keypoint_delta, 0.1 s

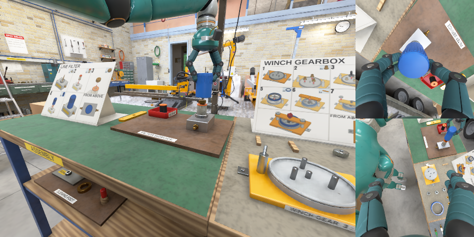R 262 -262 9, -50 78 37, 59 -1 81, 126, tips 0 -75 146, 12 74 147, -12 74 147. L 92 6 509, 1 100 -1, -97 1 -25, 48, tips 0 32 145, 12 -34 146, -12 -33 146. Base. Head 46 17. Camera 205, 0 30 95, 100 0 0

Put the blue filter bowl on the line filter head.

R500500500 L498507503515499504487500496t500467488i500529492m500527493 B500500500 E499500
